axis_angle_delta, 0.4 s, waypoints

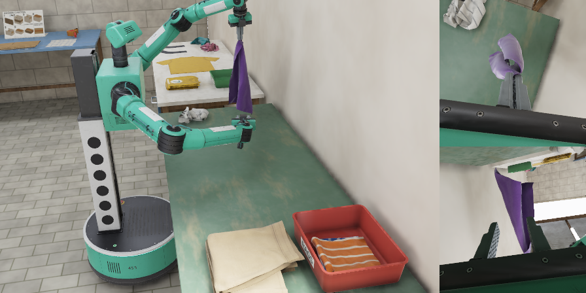R 626 -215 168, 16 98 -8, -99 16 0, 43. L 662 70 498, 3 28 -96, 99 13 7, 2. Base. Camera 287 -2092 968, 10 89 -45, 99 -13 -3

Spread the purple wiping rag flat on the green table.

right position: 0.0 0.0 0.0
left position: 0.0 0.0 0.0; rotation: 0.03 -0.17 0.98 0.1; gripper: 0.0
base: 0.0 0.0 0.0
